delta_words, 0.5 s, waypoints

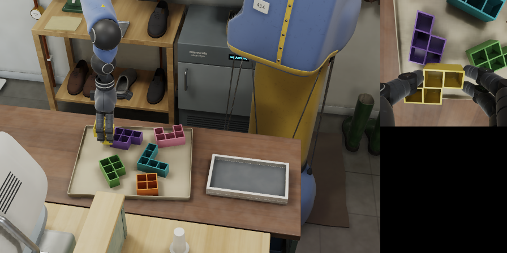R -268 1167 1231, -5 100 -6, -1 -6 -100, 62, tips 0 -43 176, 15 42 178, -15 42 178. Base. Camera 1266, 0 68 73, 100 -1 0

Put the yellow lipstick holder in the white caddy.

R right 157 up 29 near 29 tipnear 22 ccw 21 tipleft 16 close 15t500512498i500490499m500490499 B500500500
